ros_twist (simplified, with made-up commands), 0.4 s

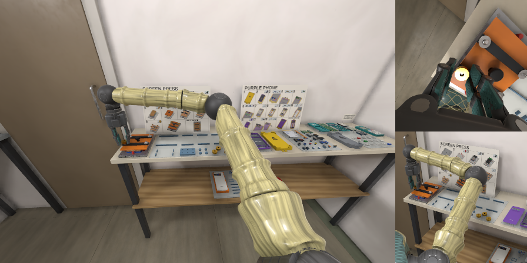R 830 -64 66, -1 0 -100, -21 -98 0, 32. Base. Head -35 28. Camera 125 -52 432, 72 -50 -48, -57 -82 0

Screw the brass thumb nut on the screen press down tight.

twist: {linear: {x: 0.001, y: 0.001, z: 0.001}, angular: {x: 0.00, y: 0.00, z: 1.19}}
gripper: {position: 0.017}
cmd_vel: {linear: {x: 0.000, y: 0.000}, angular: {z: 0.000}}
head: {pan: 0.00, tilt: 0.00}
